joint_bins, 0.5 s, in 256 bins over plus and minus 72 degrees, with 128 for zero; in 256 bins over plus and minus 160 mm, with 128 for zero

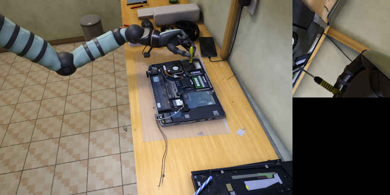R joints -18 29 81 42 -24 -97, 709 -4 120, 52 -83 -18, 84 53 -1, 4, tips 15 36 124, 21 55 125, 5 54 125, -12 43 56, -28 40 51. Torso joints 223. Base. Camera 495 -667 610, 2 69 -73, 99 -12 -8

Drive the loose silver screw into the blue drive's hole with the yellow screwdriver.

118 156 77 165 148 142 0 128 128 128 128 128 128 128 128 128 128 128 128 128 128 128 128 128 128 128
